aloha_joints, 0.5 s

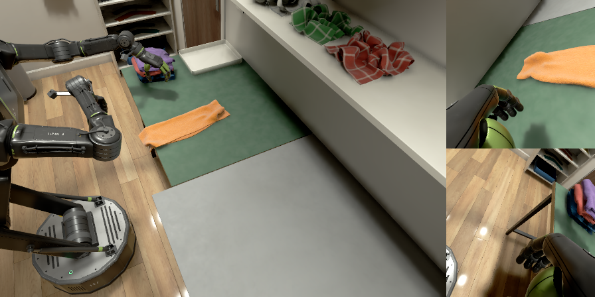R joints 71 15 -88 116 61 -73 27, 308 75 939, -6 -21 -98, 26 94 -21, 50, tips 15 14 124, 21 79 125, 4 80 125, -13 80 121, -28 81 109. L joints 53 36 -43 71 64 -59 -14, 632 235 935, 6 -4 -100, -84 53 -7, 65, tips 15 -7 124, 21 -88 125, 4 -87 125, -13 -88 122, -28 -90 109. Torso joints 476. Base. Camera 399 -972 1803, 28 59 -76, 90 -43 0
[0.924, 0.629, -0.754, 1.245, 1.124, -1.035, -0.248, 0.68, 0.015, -0.007, 0.124, 0.021, -0.088, 0.125, 0.004, -0.087, 0.125, -0.013, -0.088, 0.122, -0.028, -0.090, 0.109, 1.238, 0.256, -1.540, 2.018, 1.064, -1.271, 0.465, 0.52, 0.015, 0.014, 0.124, 0.021, 0.079, 0.125, 0.004, 0.080, 0.125, -0.013, 0.080, 0.121, -0.028, 0.081, 0.109, 0.476, 0.000, 0.000, 0.000]

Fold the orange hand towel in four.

[0.842, 0.677, -0.736, 1.396, 1.081, -0.979, -0.154, 0.84, 0.015, 0.001, 0.124, 0.021, -0.095, 0.125, 0.004, -0.094, 0.125, -0.013, -0.095, 0.122, -0.028, -0.096, 0.107, 1.202, 0.344, -1.529, 2.086, 0.990, -1.222, 0.501, 0.83, 0.015, -0.001, 0.124, 0.021, 0.094, 0.125, 0.004, 0.095, 0.125, -0.013, 0.095, 0.121, -0.027, 0.093, 0.108, 0.476, 0.000, 0.000, 0.000]
